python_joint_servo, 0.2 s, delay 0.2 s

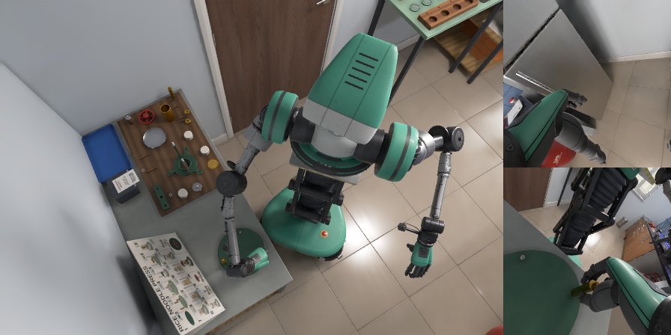R joints 57 23 -77 51 97 -91 -125, 436 -150 81, 1 -1 -100, -85 53 -2, 16, tips 15 35 124, 24 64 126, 6 67 125, -10 41 66, -21 39 60. L joints -61 34 34 126 41 -41 10, 234 441 119, -1 0 -100, -98 -17 1, 96, tips 15 12 123, 21 -106 124, 4 -106 125, -13 -107 122, -28 -104 102. Torso joints 439. Base. Camera 619 -23 1609, -35 -18 -92, -35 94 -5
right.servo_j([0.995, 0.408, -1.340, 0.889, 1.695, -1.583, -2.176])
right.gripper.move(0.016)
right.move_thumb(0.015, 0.035, 0.124)
right.move_index(0.024, 0.064, 0.126)
right.move_middle(0.006, 0.067, 0.125)
right.move_ring(-0.010, 0.041, 0.066)
right.move_little(-0.021, 0.039, 0.060)
left.servo_j([-1.067, 0.593, 0.601, 2.193, 0.722, -0.709, 0.175])
left.gripper.move(0.096)
left.move_thumb(0.015, 0.012, 0.123)
left.move_index(0.021, -0.106, 0.124)
left.move_middle(0.004, -0.106, 0.125)
left.move_ring(-0.013, -0.107, 0.122)
left.move_little(-0.028, -0.104, 0.102)
torso.move(0.439)
base.move(0.000, 0.000, 0.000)

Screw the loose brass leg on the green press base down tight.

right.servo_j([0.812, 0.706, -1.206, 1.291, 1.729, -1.090, -1.433])
right.gripper.move(0.000)
right.move_thumb(0.016, 0.047, 0.120)
right.move_index(0.023, 0.057, 0.124)
right.move_middle(0.006, 0.060, 0.123)
right.move_ring(-0.010, 0.041, 0.061)
right.move_little(-0.020, 0.039, 0.056)
left.servo_j([-1.061, 0.597, 0.597, 2.187, 0.722, -0.710, 0.176])
